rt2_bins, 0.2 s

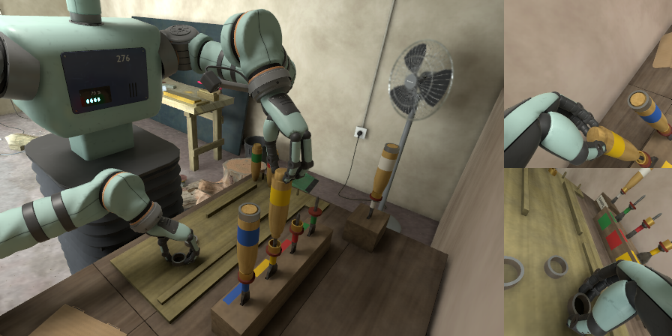R 383 -55 12, 1 -1 -100, 76 65 0, 28, tips 13 17 105, 20 58 105, 5 57 105. L 579 12 280, 3 -1 -100, -98 17 -3, 16, tips 13 -24 104, 20 -53 105, 5 -52 105. Base. Camera 775 -315 491, -54 69 -48, 77 64 5

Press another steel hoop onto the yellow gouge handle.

0 128 128 128 128 128 128 223 128 135 126 128 125 128 128 128 128 128 128 127 128 128 128 251 128 126 127 128 129 127 128 129 128 128 128 128
